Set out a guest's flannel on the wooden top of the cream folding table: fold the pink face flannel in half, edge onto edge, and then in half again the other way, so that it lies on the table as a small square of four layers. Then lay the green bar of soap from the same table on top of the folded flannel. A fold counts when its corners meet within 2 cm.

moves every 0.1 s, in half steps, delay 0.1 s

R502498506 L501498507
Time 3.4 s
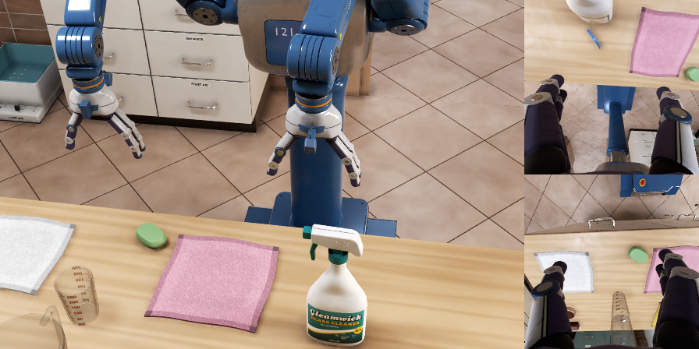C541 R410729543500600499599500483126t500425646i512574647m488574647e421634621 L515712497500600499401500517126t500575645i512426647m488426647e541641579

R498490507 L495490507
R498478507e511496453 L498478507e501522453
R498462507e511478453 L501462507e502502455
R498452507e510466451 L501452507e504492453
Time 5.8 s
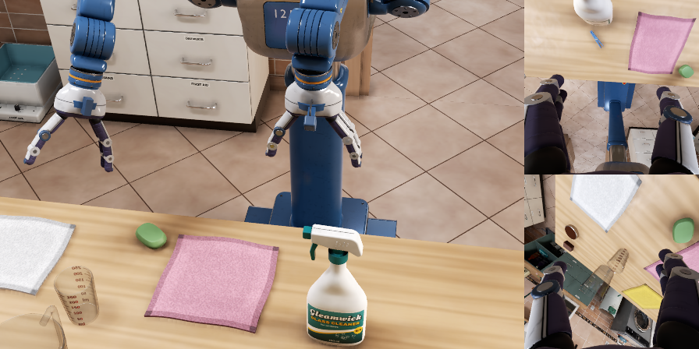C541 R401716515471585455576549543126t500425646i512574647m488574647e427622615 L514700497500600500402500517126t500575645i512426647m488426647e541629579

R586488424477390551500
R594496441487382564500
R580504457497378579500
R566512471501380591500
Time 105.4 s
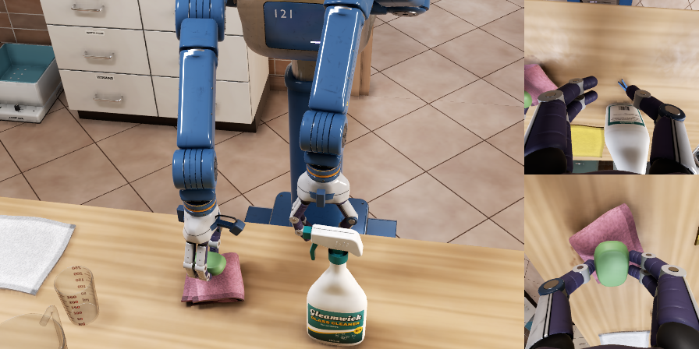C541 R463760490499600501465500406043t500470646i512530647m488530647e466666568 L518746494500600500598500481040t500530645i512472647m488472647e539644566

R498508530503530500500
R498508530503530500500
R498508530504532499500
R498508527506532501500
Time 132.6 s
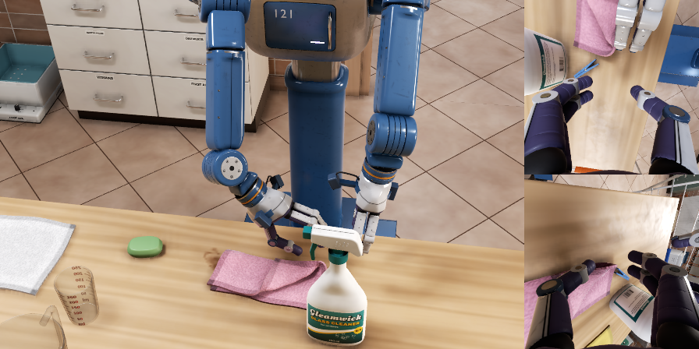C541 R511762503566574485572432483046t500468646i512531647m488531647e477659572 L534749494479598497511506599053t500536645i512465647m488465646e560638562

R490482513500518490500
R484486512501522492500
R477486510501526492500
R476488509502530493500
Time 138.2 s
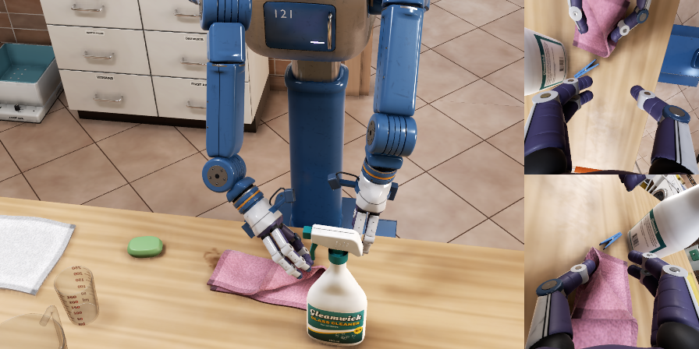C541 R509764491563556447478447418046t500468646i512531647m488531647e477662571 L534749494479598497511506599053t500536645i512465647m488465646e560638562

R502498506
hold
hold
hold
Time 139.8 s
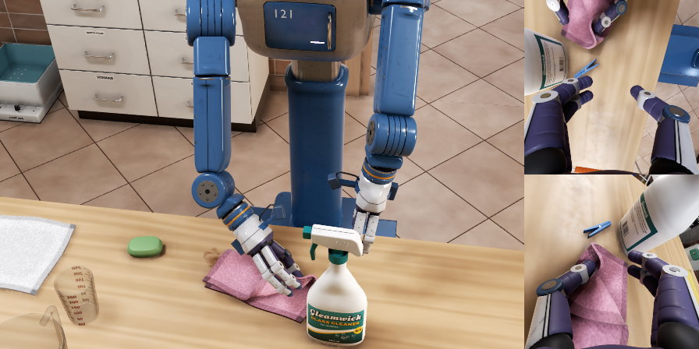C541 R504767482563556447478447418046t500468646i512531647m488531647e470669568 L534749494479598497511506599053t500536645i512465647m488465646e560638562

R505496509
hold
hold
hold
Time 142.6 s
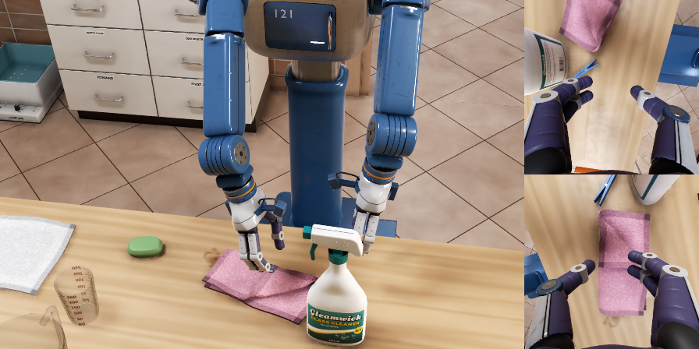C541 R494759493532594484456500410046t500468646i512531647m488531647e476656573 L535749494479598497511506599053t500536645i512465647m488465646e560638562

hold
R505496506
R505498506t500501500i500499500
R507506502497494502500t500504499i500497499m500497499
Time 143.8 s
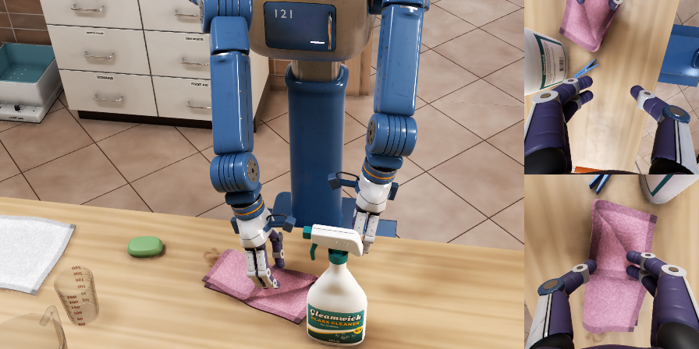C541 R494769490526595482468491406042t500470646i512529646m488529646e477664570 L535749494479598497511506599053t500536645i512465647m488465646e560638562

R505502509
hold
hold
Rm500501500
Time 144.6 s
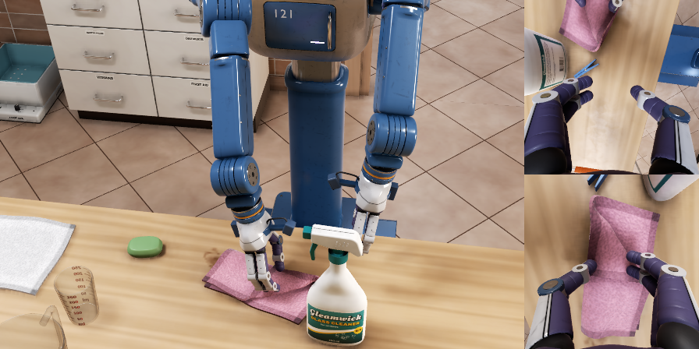C541 R495771489526595482468491406042t500470645i512528646m488529646e477665570 L534749494479598497511506599053t500536645i512465647m488465646e560638562

R506500508
Ri500501500
Rm500501500
hold
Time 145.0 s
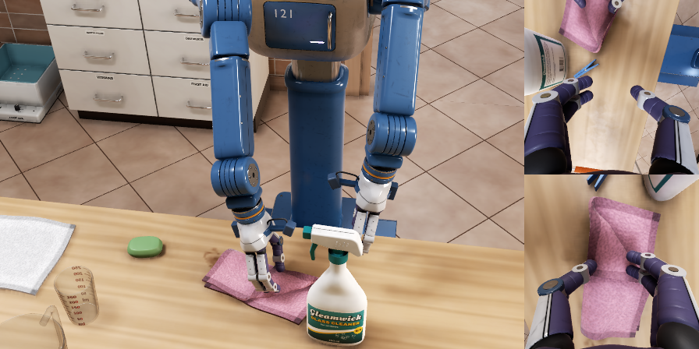C541 R495771489526595482468491406041t500470645i512529646m488529647e477666570 L534749494479598497511506599053t500536645i512465647m488465646e560638562

hold
Rt500505500i500496500m500495500
hold
R506500508i500496500
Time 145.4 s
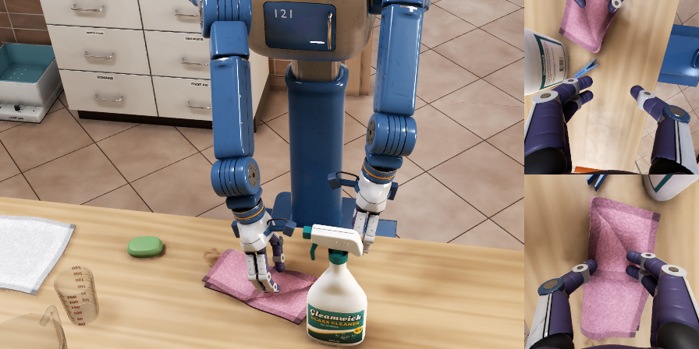C541 R495771489526595482468491406039t500472645i512528646m488528647e477666570 L534749494479598497511506599053t500536645i512465647m488465646e560638562

Rt500505500i500496500m500495500
Rt500505500i500496500m500495500
R505500509i500496500m500495500
Rt500505500i500496500m500494500
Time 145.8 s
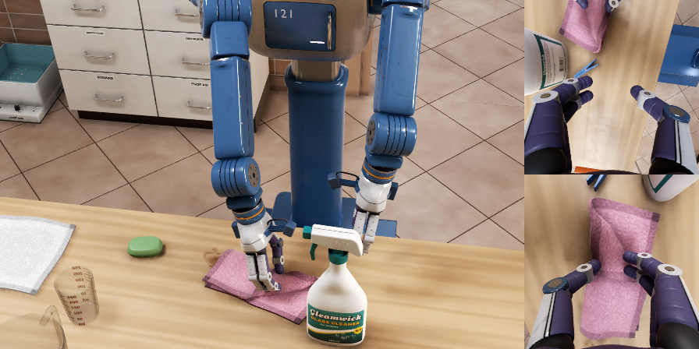C541 R495771489526595482468491406030t500477645i512523646m488525647e477666570 L534749494479598497511506599053t500536645i512465647m488465646e560638562

R505502509t500505500i500496500
Rt500505500i500496500m500493499
Rt500506499i500496500m500498499
Rt500506499i500496500
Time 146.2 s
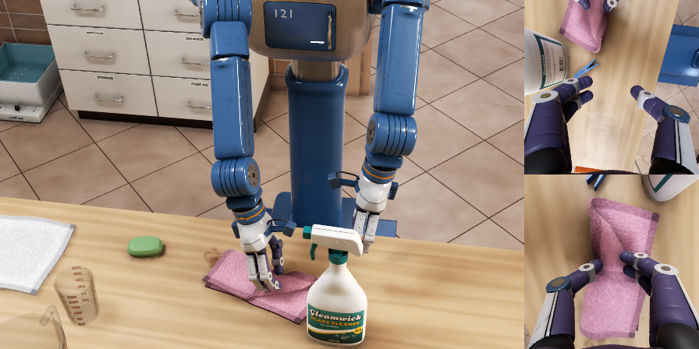C541 R495771489526595481468490406025t500479646i512519646m488524648e477666569 L535749494479598497511506599053t500536645i512465647m488465646e560638562

Rt500502499i500496500
R505500509i500499500m500498499
R505500509t500505499i500499500m500495499
Rt500509497i500497498m500492498
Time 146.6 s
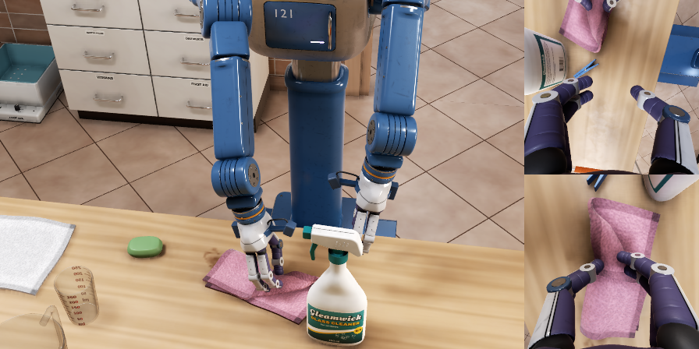C541 R495771489526595482468491406023t500480646i512515646m488525647e477666569 L535749494479598497511506599053t500536645i512465647m488465646e560638562

R505502509t500512496i500495498m500490498
Ri500495498
hold
Rm500490498
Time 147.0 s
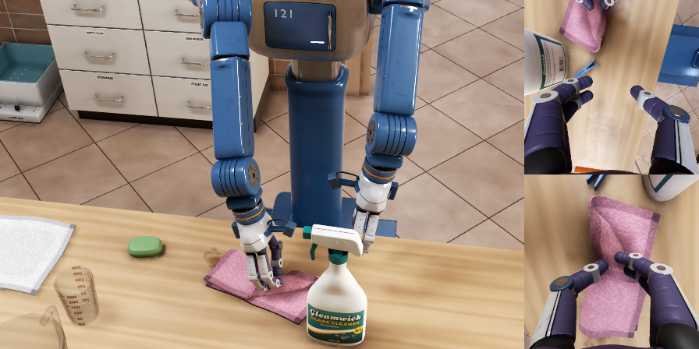C541 R495771489526595481468490406013t500488644i512512645m488524647e477666569 L535749494479598497511506599053t500536645i512465647m488465646e560638562

Ri500497500
hold
hold
Rt500505498m500491498
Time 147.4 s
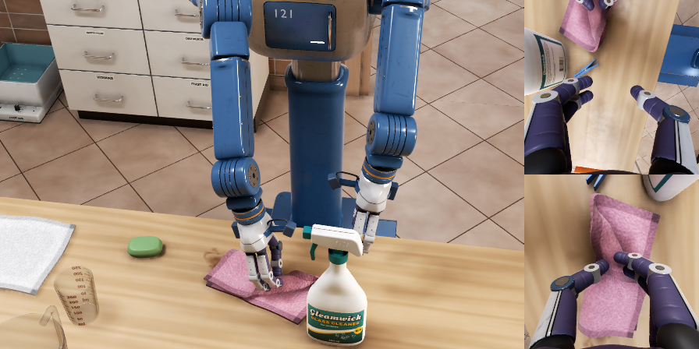C541 R495771489526595481468490406012t500488643i512511645m488523647e477666569 L535749494479598497511506599053t500536645i512465647m488465646e560638562

Rt500505499
R506498511t500497500i500505500m500496499
Rt500487502i500514501m500504500
R507498509t500481502i500518501m500507500
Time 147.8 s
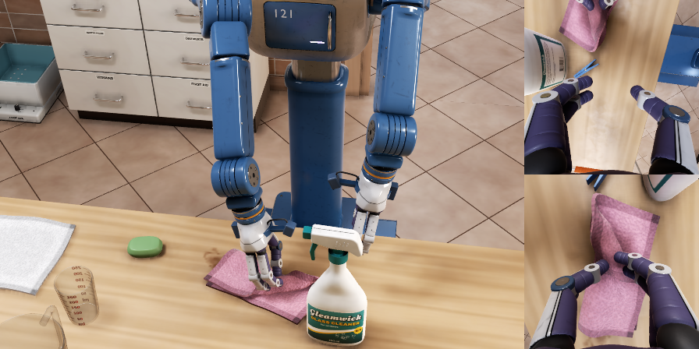C541 R495771489526595481468490406013t500487644i512512645m488522646e477666570 L534749494479598497511506599053t500536645i512465647m488465646e560638562

Rt500482501i500516501m500508500
R505498509t500485501m500509501
Rt500489500i500504500
Rm500506500
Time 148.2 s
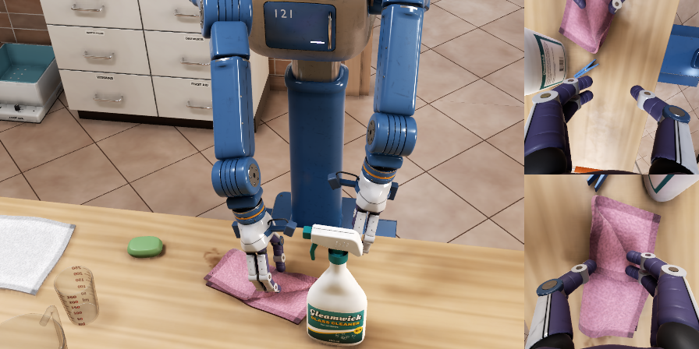C541 R495771489526595482468491406044t500468645i512529646m488528646e477666570 L535749494479598497511506599053t500536645i512465647m488465646e560638562

Rt500495500
Rt500503500i500498500m500498500
R505496509t500509499i500495499m500494499
Rt500513498i500492498m500491499
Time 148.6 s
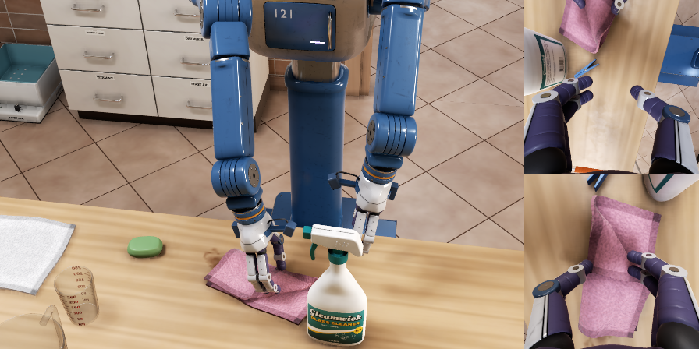C541 R495771489526595482468491406048t500465645i512529646m488531646e477666570 L535749494479598497511506599053t500536645i512465647m488465646e560638562

R505494509i500494499
R506488508i500496500m500494500
R506482508t500501501
R505478509
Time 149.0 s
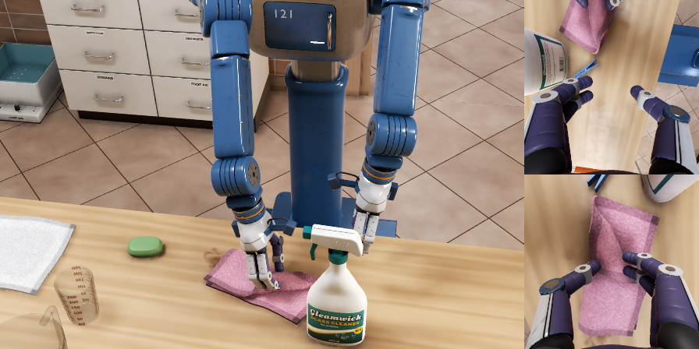C541 R495770489526595482468491406029t500476643i512523645m488523645e477665570 L534749494479598497511506599053t500536645i512465647m488465646e560638562

R505480509t500498502
R505486509t500493501i500508501m500508501
hold
Ri500507501
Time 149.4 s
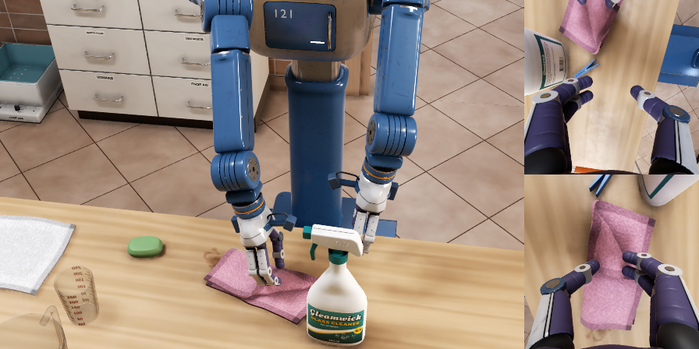C541 R495767489526595482468491406035t500473645i512525646m488524646e478663570 L534749494479598497511506599053t500536645i512465647m488465646e560638562

hold
hold
hold
R503496508
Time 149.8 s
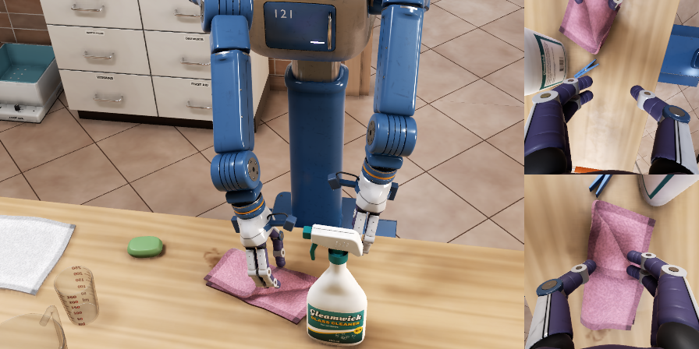C541 R495768489526595482468491406043t500469645i512530647m488529646e478663570 L534749494479598497511506599053t500536645i512465647m488465646e560638562

hold
hold
R506496508496496498500
R506496508492494496500
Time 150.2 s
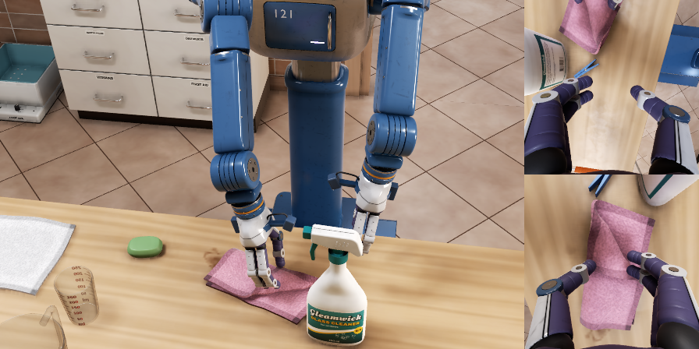C541 R495768489526595482468491406043t500469645i512530647m488529646e478663570 L534749494479598497511506599053t500536645i512465647m488465646e560638562

R506496508489492493500
R505496509489492493500
R506496508489494493500
R505496506491494495500
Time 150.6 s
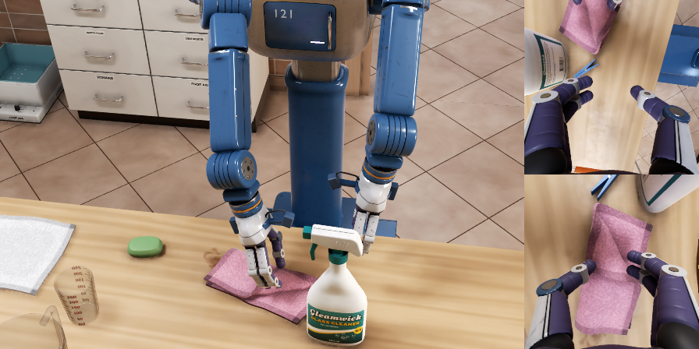C541 R495767489530592477472485405043t500469645i512530647m488529646e477662571 L534749494479598497511506599053t500536645i512465647m488465646e560638562

R506498508491492495500
R506496508489492493500
R506496508489494493500
R505496506489494493500
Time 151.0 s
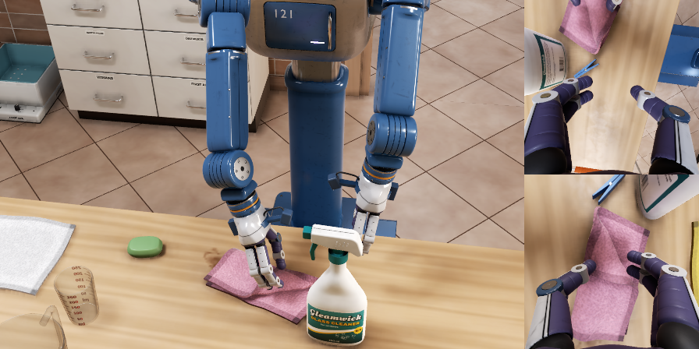C541 R496767488535589472476479405044t500469645i512530647m488530646e477661571 L535749494479598497511506599053t500536645i512465647m488465646e560638562

R506498508489492496500
R505498509489492496500
R506498508489492493500
R505498509489494493500
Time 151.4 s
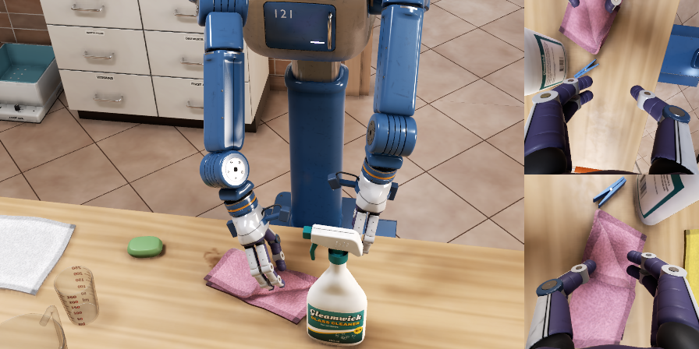C541 R496767488539586467479473406044t500469645i512530647m488530646e476660571 L535749494479598497511506599053t500536645i512465647m488465646e560638562

R505500509491494495500
R505498506492496496500
R505502506495496497500
R505504503
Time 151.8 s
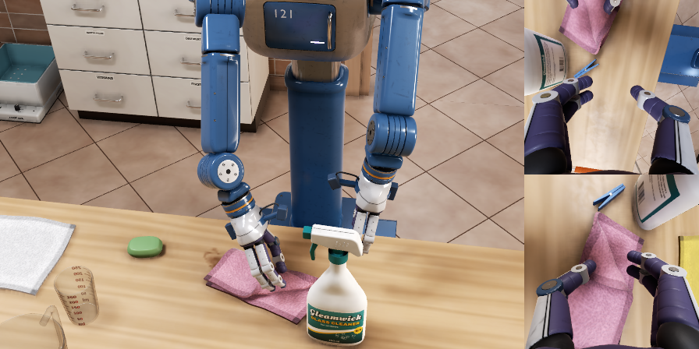C541 R496768487542583463482468407044t500469645i512530647m488530646e475661571 L534749494479598497511506599053t500536645i512465647m488465646e560638562

R506502498498498497500
R507500492
R507500492
R507498489
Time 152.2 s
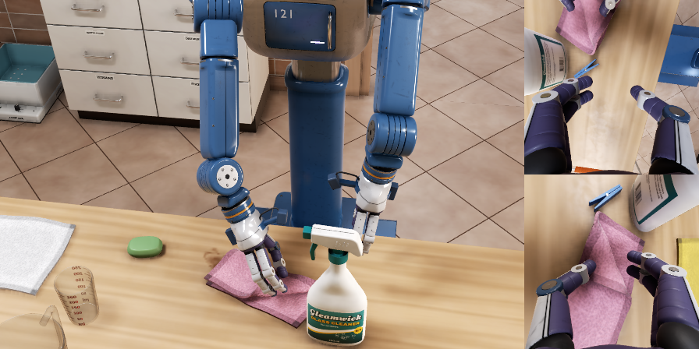C541 R497769484544582463482468407044t500469645i512530647m488530646e474663570 L534749494479598497511506599053t500536645i512465647m488465646e560638562

R510496490t500500501
R510496490
R510496490
R508496491
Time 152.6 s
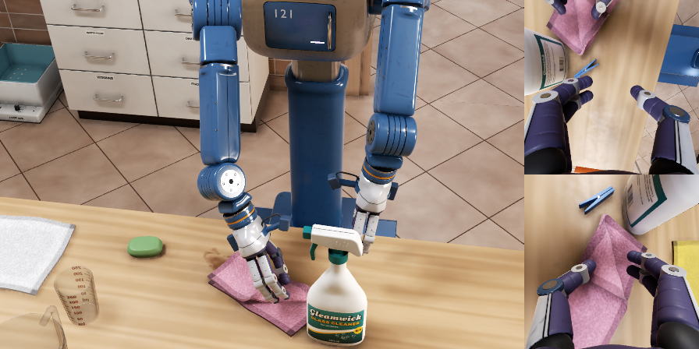C541 R498769480544582463482468407044t500469646i512530647m488530646e473666569 L535749494479598497511506599053t500536645i512465647m488465646e560638562

R508496491
R508496491
hold
R505496506
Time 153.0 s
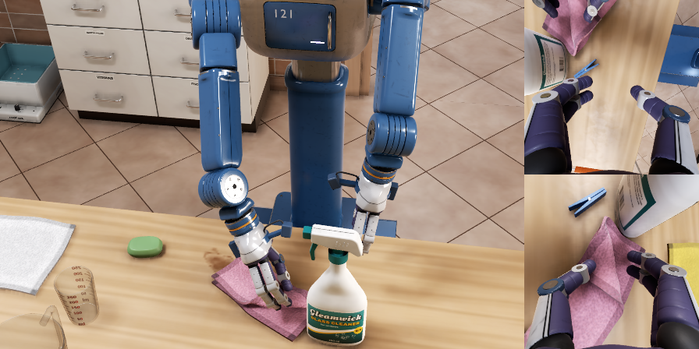C541 R499769476543582463482468407044t500469646i512530647m488530646e472670568 L534749494479598497511506599053t500536645i512465647m488465646e560638562

Rt500500499
hold
R504494512t500495499i500505500m500505500
R501482514500500500500t500494500
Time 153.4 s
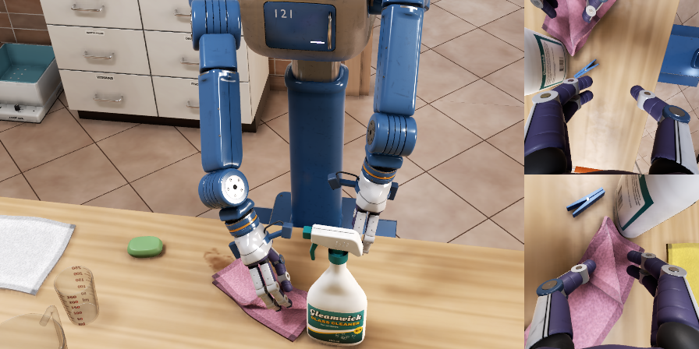C541 R499769476543582463482468407044t500469645i512530647m488530646e472671567 L534749494479598497511506599053t500536645i512465647m488465646e560638562

R498470520500502500500t500494500m500505500
R496470524504508499500
R493476526508514501500t500499500
R488484527512520503500t500501500i500501500
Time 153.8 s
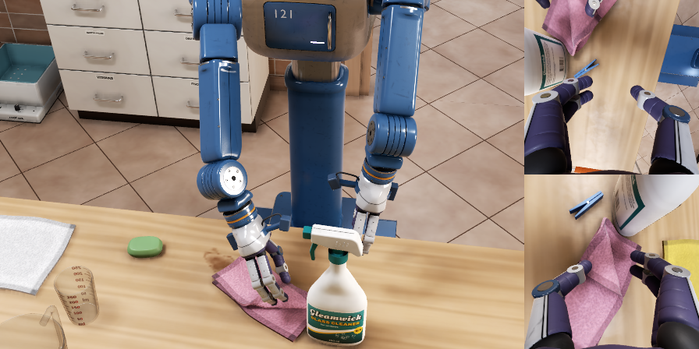C541 R497765478541583463478470407055t500463645i512534647m488534646e473666569 L534749494479598497511506599053t500536645i512465647m488465646e560638562

R484488528512524503500
R484492531515528503500
R484490531515528503500
R484490531515528503500
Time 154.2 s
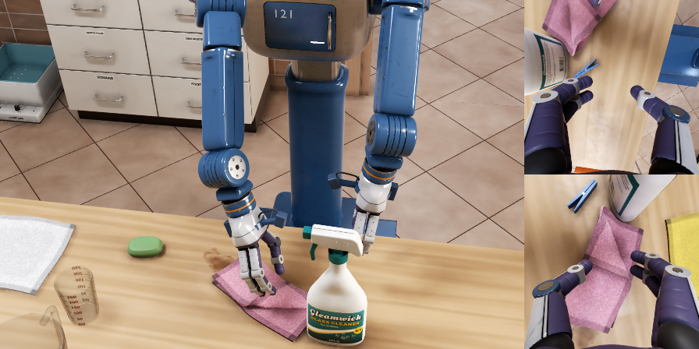C541 R493763482532588465462478410054t500464645i512535647m488535646e475661571 L534749494479598497511506599053t500536645i512465647m488465646e560638562

R484492531515526503500
R482496532515526503500
R480500533515526503500
R479504535515526503500
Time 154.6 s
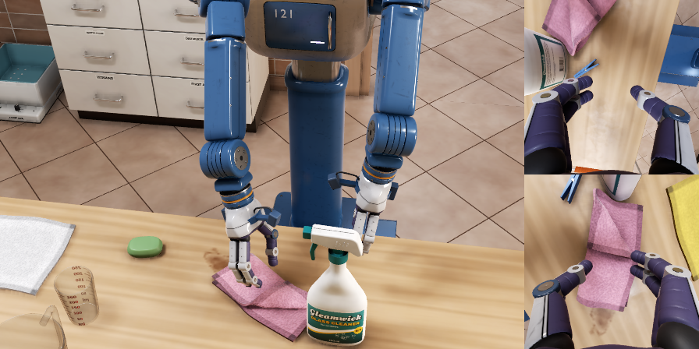C541 R488762486523592469446486417054t500464645i512535647m488535646e477657573 L535749494479598497511506599053t500536645i512465647m488465646e560638562

R479506535515526503500
R477508536517526502500
R478506533514526502500
R482504529511522501500
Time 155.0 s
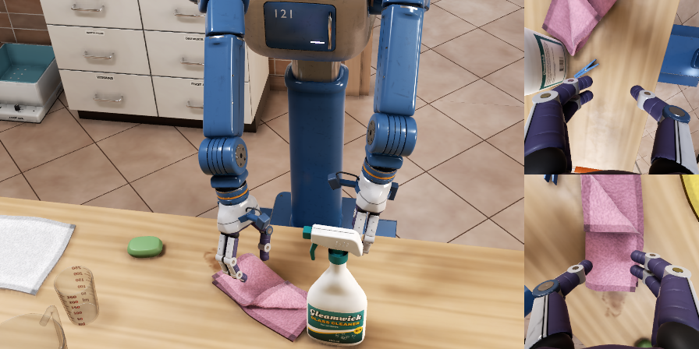C541 R483764492515596476431493428054t500464645i512535647m488535646e477655573 L535749494479598497511506599053t500536645i512465647m488465646e560638562

R490502523508516501500
R497500515506506501500
hold
hold
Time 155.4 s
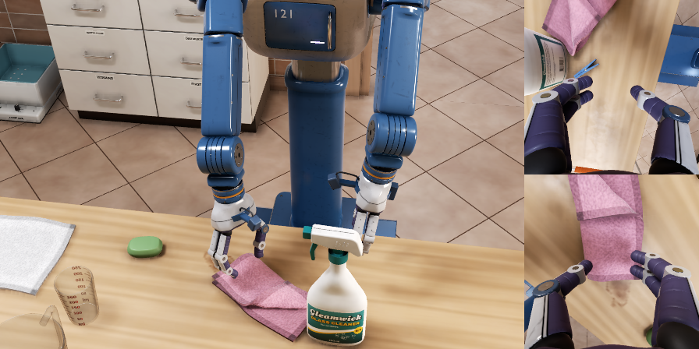C541 R480765495512597479424495435054t500464645i512535647m488535646e477654574 L535749494479598497511506599053t500536645i512465647m488465646e560638562

hold
R505512506500500500500
R506528508500500503500
R506532508501500504500
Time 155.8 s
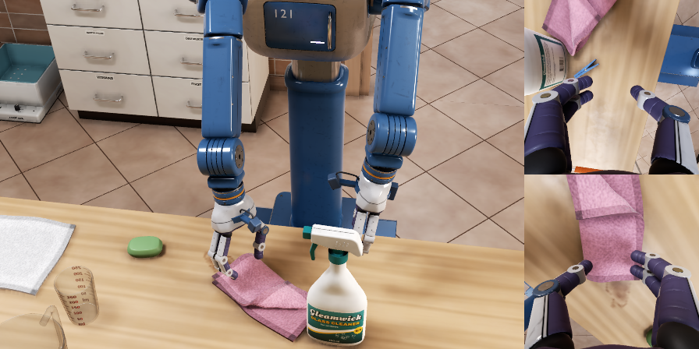C541 R480767495511597479424495435054t500464645i512535647m488535646e476655573 L534749494479598497511506599053t500536645i512465647m488465646e560638562

R505526506
hold
R503504508500498500500
hold
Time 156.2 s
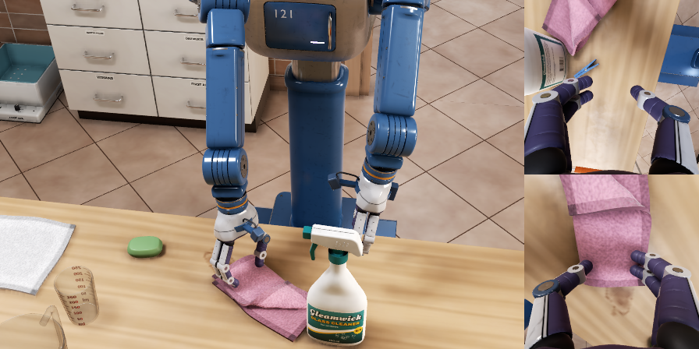C541 R480772495509598480424494435054t500464645i512535647m488534646e477659572 L535749494479598497511506599053t500536645i512465647m488465646e560638562

hold
Rt500500501
hold
R502498509m500501501
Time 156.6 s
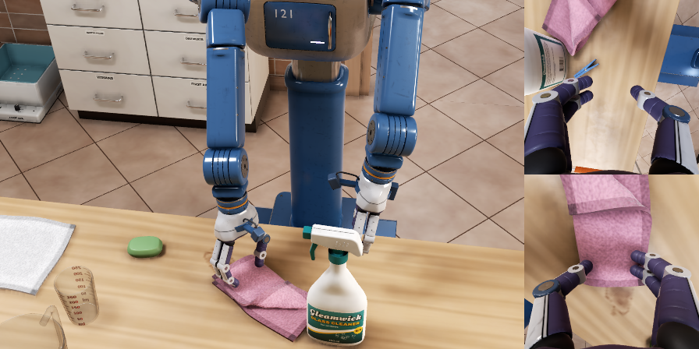C541 R480772495509598480425493435054t500464645i512535647m488535646e477659572 L535749494479598497511506599053t500536645i512465647m488465646e560638562

R499498511
R496500514500496500500
R491500515500492500500
R485500517499488498500
